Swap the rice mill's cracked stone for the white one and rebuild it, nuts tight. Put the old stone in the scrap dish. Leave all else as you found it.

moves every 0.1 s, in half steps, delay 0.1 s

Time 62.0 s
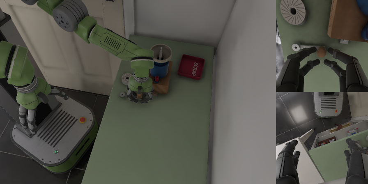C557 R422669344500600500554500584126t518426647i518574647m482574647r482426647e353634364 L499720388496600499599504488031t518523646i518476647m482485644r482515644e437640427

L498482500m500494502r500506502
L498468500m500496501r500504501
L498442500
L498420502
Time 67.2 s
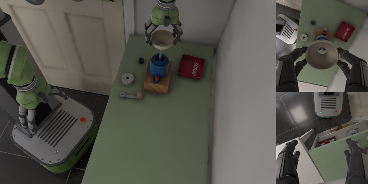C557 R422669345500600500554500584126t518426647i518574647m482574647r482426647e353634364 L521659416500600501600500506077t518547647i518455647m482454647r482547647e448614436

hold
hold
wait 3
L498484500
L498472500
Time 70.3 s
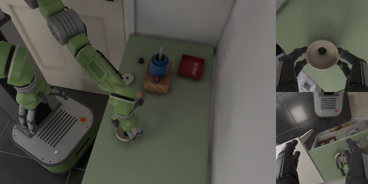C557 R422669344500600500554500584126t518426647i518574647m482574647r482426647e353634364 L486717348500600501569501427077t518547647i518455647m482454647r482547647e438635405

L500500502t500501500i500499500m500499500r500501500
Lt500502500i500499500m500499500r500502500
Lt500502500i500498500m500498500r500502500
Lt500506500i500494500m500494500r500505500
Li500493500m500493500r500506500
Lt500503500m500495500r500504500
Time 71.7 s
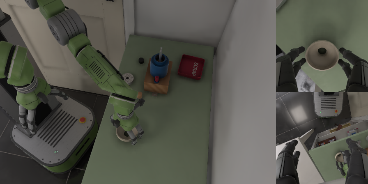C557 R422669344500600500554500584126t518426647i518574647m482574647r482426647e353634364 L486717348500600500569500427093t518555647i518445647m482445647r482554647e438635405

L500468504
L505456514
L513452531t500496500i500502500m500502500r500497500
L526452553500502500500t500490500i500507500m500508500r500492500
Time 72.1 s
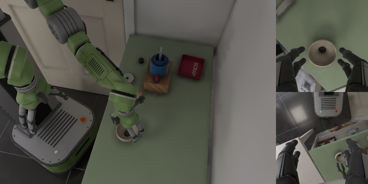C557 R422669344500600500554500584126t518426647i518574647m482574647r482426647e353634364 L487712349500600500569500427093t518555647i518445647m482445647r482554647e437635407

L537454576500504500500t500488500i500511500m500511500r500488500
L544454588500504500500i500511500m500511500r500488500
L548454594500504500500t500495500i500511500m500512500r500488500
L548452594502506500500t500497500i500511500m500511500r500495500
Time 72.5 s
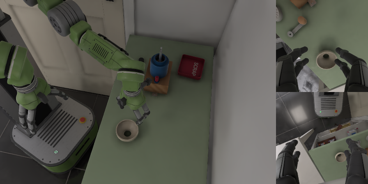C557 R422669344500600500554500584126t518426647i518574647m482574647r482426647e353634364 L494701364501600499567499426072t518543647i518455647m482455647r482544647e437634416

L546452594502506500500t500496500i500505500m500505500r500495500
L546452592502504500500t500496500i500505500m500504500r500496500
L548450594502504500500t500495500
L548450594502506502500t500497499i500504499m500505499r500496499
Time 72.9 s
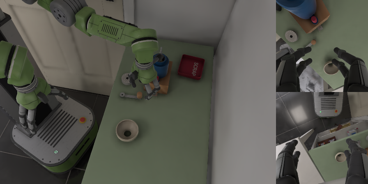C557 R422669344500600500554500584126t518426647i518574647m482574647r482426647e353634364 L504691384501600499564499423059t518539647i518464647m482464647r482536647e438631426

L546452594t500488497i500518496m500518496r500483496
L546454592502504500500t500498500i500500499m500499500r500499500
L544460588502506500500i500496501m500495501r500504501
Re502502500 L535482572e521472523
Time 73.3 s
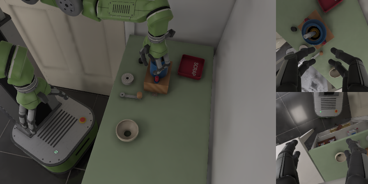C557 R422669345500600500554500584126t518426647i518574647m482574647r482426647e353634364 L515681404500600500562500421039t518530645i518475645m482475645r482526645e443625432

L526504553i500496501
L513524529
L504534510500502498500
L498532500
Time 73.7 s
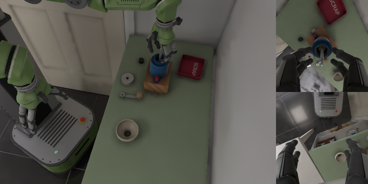C557 R422669345500600500554500584126t518426647i518574647m482574647r482426647e353634364 L521681416499600500560500420051t518534647i518466647m482466647r482534646e447622436

L496526498t500497500i500503500m500503500r500497500
L496516500t500491500i500509500m500508500r500492500
Lt500488500i500512500m500512500r500488500
L498500500500498500500t500488500i500512500m500512500r500488500
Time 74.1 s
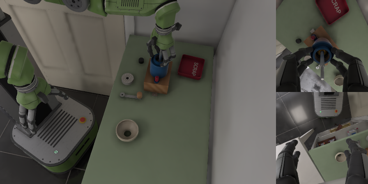C557 R422669345500600500554500584126t518426647i518574647m482574647r482426647e353634364 L521687416500600500559500420045t518530647i518469647m482469647r482531646e446626436

Lt500496498i500506498m500506498r500494498
Lt500486494i500521492m500522492r500479492
Lt500476489i500535483m500536483r500466484
Lt500472488i500538481m500539481r500462482
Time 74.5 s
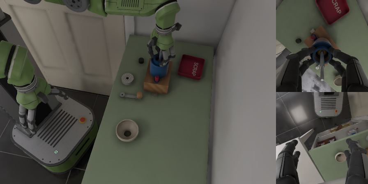C557 R422669345500600500554500584126t518426647i518574647m482574647r482426647e353634364 L521687416500600500560500420034t518525646i518475646m482474647r482526646e446626436

hold
Lt499474489
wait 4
L496494500
hold
hold
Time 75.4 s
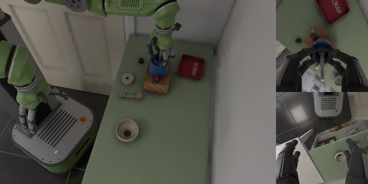C557 R423669345500600500554500584126t518426647i518574647m482574647r482426647e353634364 L521687416500600500560500420030t519523646i518476646m482475646r482525646e446626436

hold
L498486500
L498474500
L498462500
L498450500
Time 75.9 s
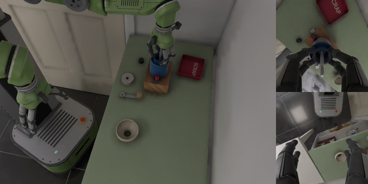C557 R423669345500600500554500584126t518426647i518574647m482574647r482426647e353634364 L521685416500600500560500420030t519523646i518476646m482475646r482525646e446625436

L498438500
L498430500
L498426500
L496428500
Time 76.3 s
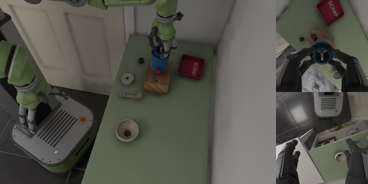C557 R423669345500600500554500584126t518426647i518574647m482574647r482426647e353634364 L521673416500600500560500420030t519523646i518476646m482475646r482525646e446619436

L496428500e510476496
L498428500i501537482m501538482r501463482e514480497
L498428500e514472497
Re502502500 L498430500i501537482m501538482r501463482e512466497
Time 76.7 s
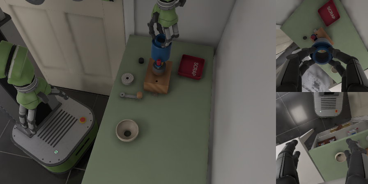C557 R423669345500600500554500584126t518426647i518574647m482574647r482426647e353634364 L521658416500600500560500420030t519523646i518476646m482475646r482525646e448613436

Re502504500 L498446500i501537482m501538481r501463482e510472496
L498464500i501536482m501538481r501463482
L496480500i501536482m501538482r501463482
Li501536482m501538482r501463482
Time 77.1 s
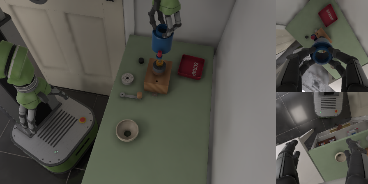C557 R423669345500600500554500584126t518426647i518574647m482574647r482426647e353634364 L521647416500600500560500420030t519523646i518476646m482475646r482525646e450608435

Li502537482m502538482r502463482
Li502537482m502538481r502463482
Li502536482m502538481r502463482
Li502536482m502538482r502463482
Li502536482m502538482r502463482
Li502536482m502538481r502463482
Li502536482m502538481r502463482
Li502536482m502538481r502463482
Lt498475489i502536482m502538481r502463482
Li502536482m502538481r502463482
Li502536482m502538481r502463482
Li502536482m502538481r502463482
Li502536482m502538481r502463482
Li502536482m502538481r502463482
Li502536482m502538481r502463482
Li502536482m502538481r502463482
L498490500i502536482m502538481r502463482
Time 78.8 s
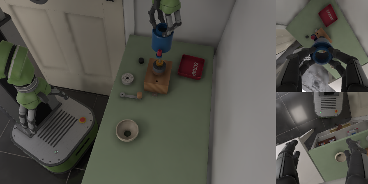C557 R423669345500600500554500584126t518426647i518574647m482574647r482426647e353634364 L521646416500600500560500420031t519523646i518477646m482475646r482525646e450607435

L498478500i502536482m502538481r502463482
Re502502500 L496456500i502536482m502538481r502463482e508478496
L494432500i502536482m502538481r502463482
L490430490500504500500i502536482m502538481r502463482
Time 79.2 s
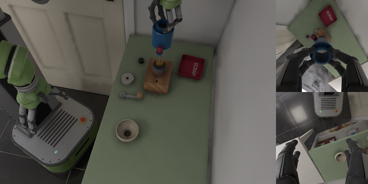C557 R423669345500600500554500584126t518426647i518574647m482574647r482426647e353635364 L521640416500600500560500420031t519523646i518477646m482475646r482525646e450604435

L485452475500508500500i502536482m502538481r502463482
L476490457500514500500i503536482m502538481r503463482
L467526438500520500500i503536482m503538481r503463482
L459550428500524500500i503536482m503538481r503463482
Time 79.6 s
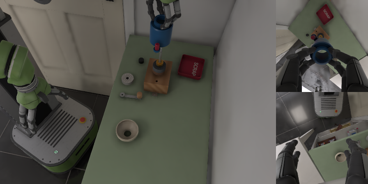C557 R423669345500600500554500584126t518426647i518574647m482574647r482426647e353635364 L517634409500600500554500416031t519523646i518477646m482475646r482525646e449597433

L457560424500524500500i503536482m503538481r503463482
L457562424500524500500i503536482m503538481r503463482
L459562426500524500500i503536482m503538481r503463482e485558469
L459562426498524500500i503536482m503538481r503463482
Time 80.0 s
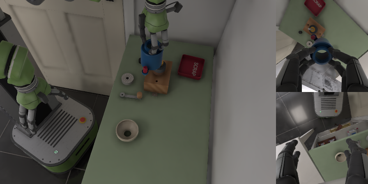C557 R422669344500600500554500584126t518426647i518574647m482574647r482426647e353635364 L509647393500600501537500407031t519523646i518477646m482475646r482525646e444608427

L459562426498524500500i503536482m503538481r503463482e483540471
L457560424498524500500i503536482m503538481r503463482
L457562424500524500500i503536482m503538481r503463482
L459562424500526500500i503536482m503538481r503463482
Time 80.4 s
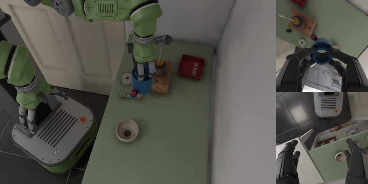C557 R423669344500600500554500584126t518426647i518574647m482574647r482426647e353635364 L501661376500600500520500402031t519523646i518477646m482475646r482525646e441618421

L459562424498524500500i503536482m503538481r503463482
L459562424498524500500i503536482m503538481r503463482
L459562426498524500500i503536482m503538481r503463482
L463554432498522500500i503536482m503538481r503463482
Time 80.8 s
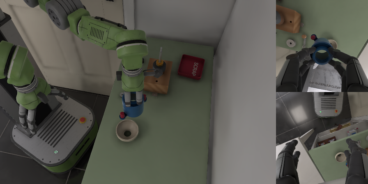C557 R422669344500600500554500584126t518426647i518574647m482574647r482426647e353635364 L492676359500600501501501400031t519523646i518477646m482475646r482525646e438625413

L468546445498518500500i503536482m503538481r503463482
L480532461498514498500i503536482m503538481r503463482
L489522481i503536482m503538481r503463482
L496512496498502500500i503536482m503538481r503463482
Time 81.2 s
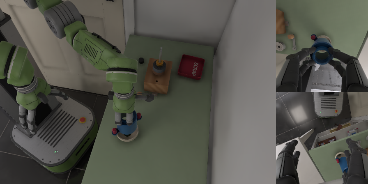C557 R422669344500600500554500584126t518426647i518574647m482574647r482426647e353635364 L487685348500600501489501401031t519523646i518477646m482475646r482525646e437629407

L498504502i503536482m503538481r503463482
Li503536482m503538481r503463482
Li503536482m503538481r503463482
Li503536482m503538481r503463482
Li503536482m503538481r503462482
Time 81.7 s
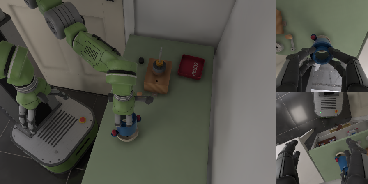C557 R422669344500600500554500584126t518426647i518574647m482574647r482426647e353635364 L487687348500600500489500401031t519523646i518477646m482475646r482525646e437630407

Li503536482m503538481r503462482
Li503536482m503538481r503463482
Li503536482m503538481r503463482
Li503536482m503538481r503463482
Li503536482m503538481r503463482
Li504536482m503538481r503463482
Li504536482m503538481r504463482
L500496502i504536482m504538481r504463482
Li504536482m504538481r504463482
Li504536482m504538481r504462482
Li504536482m504538481r504462482
Li504536482m504538481r504463482
L498498502i504536482m504538481r504463482
L498506502i504536482m504538481r504463482
L498516502i504536482m504538481r504462482
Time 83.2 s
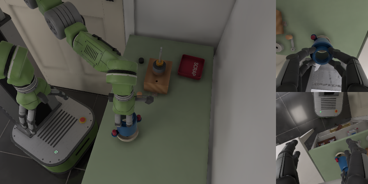C557 R422669344500600500554500584126t518426647i518574647m482574647r482426647e353635364 L487687348500600500489500401031t519523646i518477646m482475646r482525646e437630407

L498522502i504536482m504538481r504462482
L498522502i504536482m504538481r504462481
L498516500i504536482m504538481r504463481
L498510500t499481493i503528489m503530488r503471488
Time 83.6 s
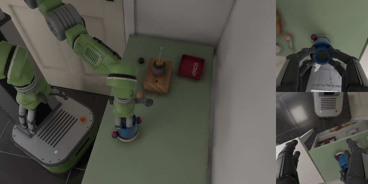C557 R422669344500600500554500584126t518426647i518574647m482574647r482426647e353635364 L487692348500600500489500401031t519523646i518477646m482475646r482525646e437632407

L500504502t499493498i501510497m501511497r501489497
Lt500501500i500499500m500500501r500500501
Lt500501500m500499500r500501500
Lt500501500i500499500m500499500r500501500
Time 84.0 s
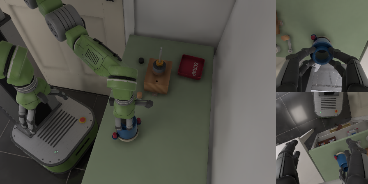C557 R422669344500600500554500584126t518426647i518574647m482574647r482426647e353635364 L487693348500600500489500401033t519524646i518475646m482473646r482526646e437632407

Lt500502500i500499500m500499500r500501500
Lt500506500i500494500m500495500r500505500
Lt499509500i500491500m500492500r500508500
Lm500491500r500509500
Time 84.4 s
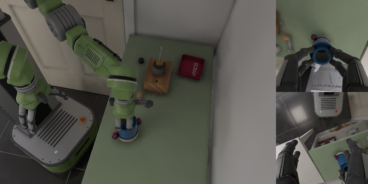C557 R422669344500600500554500584126t518426647i518574647m482574647r482426647e353635364 L487693348500600500489500401043t519529646i518471646m482470646r482530646e437632407

Lt500503500m500493500r500507500
L498498502m500497500r500505500
L498484502i500500501m500501500
L500468504m500503500r500499500
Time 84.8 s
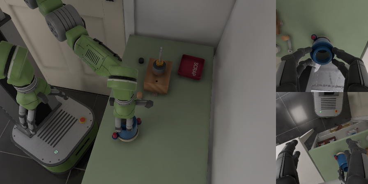C557 R422669344500600500554500584126t518426647i518574647m482574647r482426647e353635364 L487693348500600500489500401053t519534646i518465646m482463646r482538646e437632407

L503458514500504500500i500501500r500497500
L511456531500508500500t500498501i500503500
L523458559500516500500t500496500i500505499m500505500r500495500
L532460584500522500500t500495500i500505500r500495500
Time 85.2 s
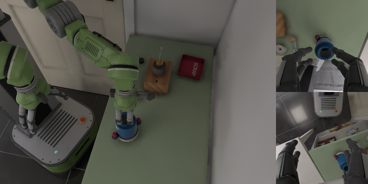C557 R422669344500600500554500584126t518426647i518574647m482574647r482426647e353635364 L489684352500600500484500401051t519533647i518467647m482466646r482536646e437630409

L540462598500526500500i500504500m500505500
L543460602500528500500r500496500
L543460602502530500500t500497499i500505499m500505499r500495499
L543460604502530500500t500488497i500517496m500516496r500484496
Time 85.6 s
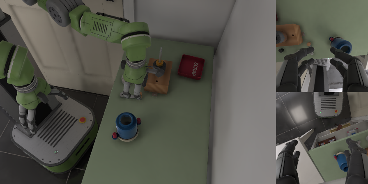C557 R422669345500600500554500584126t518426647i518574647m482574647r482426647e353635364 L497676373500600499465499406042t519529646i518471646m482471646r482530646e437627419

L543458604502530500500t500499500i500502500m500502500r500499500
L543458602502528500500t500503501i500495501m500496501
L543460602502528500500m500492502r500506502
L543462602502528500500r500503501
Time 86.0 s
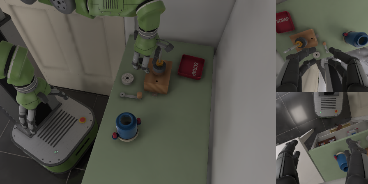C557 R422669344500600500554500584126t518426647i518574647m482574647r482426647e353635364 L507667395500600499446499416036t519527646i518475646m482475646r482527646e439621429

L544470600502528500500
L540486590500526500500
L529520569500520500500
L518554545502514498500
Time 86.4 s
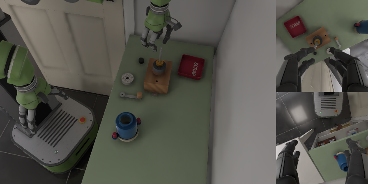C557 R422669345500600500554500584126t518426647i518574647m482574647r482426647e353635364 L516663415500600499430499428040t519528646i518472646m482472646r482528646e443615436

L507576522
L502580506
L498578500500500500500
L496568498
